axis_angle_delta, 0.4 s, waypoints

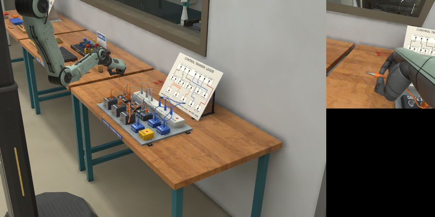R 639 344 143, 16 44 -89, 98 -18 9, 2, tips 22 40 129, 25 67 131, 8 55 76, -14 51 67. Base. Camera -390 -1844 1078, 48 76 -44, 85 -53 1

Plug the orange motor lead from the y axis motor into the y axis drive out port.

position: -0.4 -5.0 6.8; rotation: -0.97 -0.10 0.20 1.3; gripper: 0.0; thumb: 0.2 1.7 -0.9; index: 0.3 -1.6 -1.0; middle: 0.0 0.0 0.0; ring: 0.0 0.0 0.0
base: 0.0 0.0 0.0
